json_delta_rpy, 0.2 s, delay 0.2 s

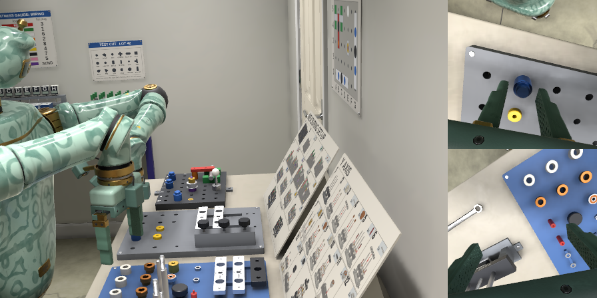R 447 -239 167, -1 0 -100, 17 99 0, 110. L 347 133 36, -1 0 -100, -12 99 0, 37. Base. Camera 785 -1147 599, -15 95 -27, 99 14 -6

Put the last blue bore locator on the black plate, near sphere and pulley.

{"left": {"position": {"x": 0.2, "y": -0.5, "z": -1.6}}}
